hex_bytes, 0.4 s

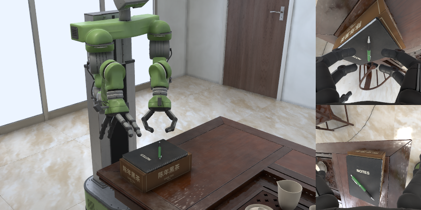R -141 604 1175, 11 91 -41, -62 38 68, 126, tips 18 -101 127, 18 102 129, -18 101 129, -18 -100 130. L 5 629 1281, -1 85 -52, 100 0 -3, 45, tips 18 31 130, 18 -31 131, -18 -30 131, -18 30 131. Camera 769, 0 37 93, 100 0 0

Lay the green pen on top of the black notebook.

800800800800800800000800800800800800800800800800800800800AC67AD55B7EA8F1800A49800800800800800800800800800800800800
